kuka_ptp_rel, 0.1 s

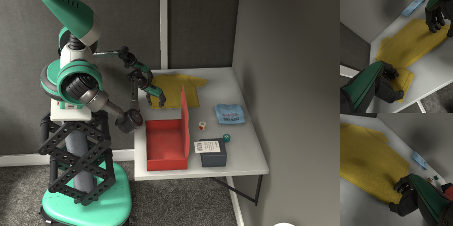R joints 49 7 -76 101 5 -99 82, 416 92 15, 1 0 -100, 99 -12 1, 36, tips 15 21 124, 21 72 125, 4 72 125, -12 72 122, -28 74 109. L joints -24 41 14 131 36 -62 12, 380 310 16, 0 0 -100, -99 13 0, 41, tips 15 -19 125, 21 -75 125, 4 -75 125, -12 -75 122, -27 -77 109. Torso joints 242. Base. Camera 142 -1758 1381, 15 78 -61, 98 -19 0

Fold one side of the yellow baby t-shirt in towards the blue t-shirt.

R: PTP_REL {A1 0.03, A2 0.02, A3 0.06, A4 -0.07, A5 0.03, A6 0.08, A7 -0.07}
R: GRIP(28.1)
R: SET_little({little_x 0.0, little_y -1.5, little_z 0.0})
L: PTP_REL {A1 0.20, A2 0.03, A3 -0.14, A4 -0.09, A5 -0.04, A6 -0.04, A7 0.04}
L: GRIP(30.0)
